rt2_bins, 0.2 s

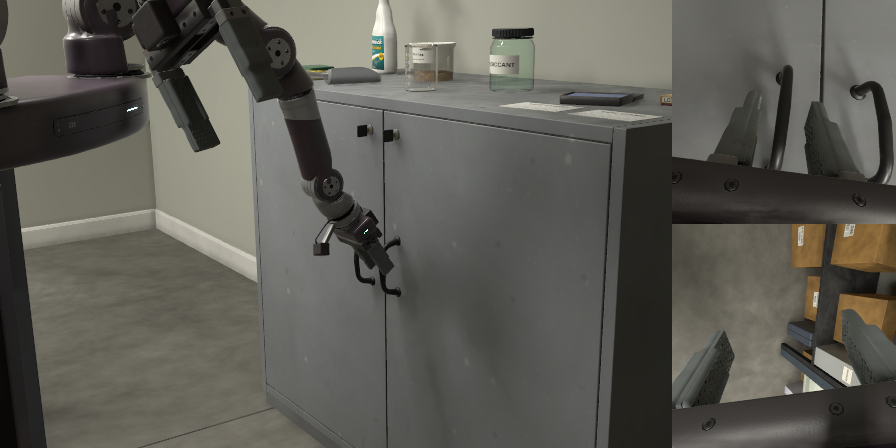R 445 -328 989, 48 -17 -86, 75 -43 50, 94. L 422 569 573, 41 40 -82, -71 71 0, 40. Camera 713 -1084 1084, -22 94 -25, 98 22 -2

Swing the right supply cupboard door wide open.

0 128 128 128 128 128 128 0 135 134 117 128 128 128 147
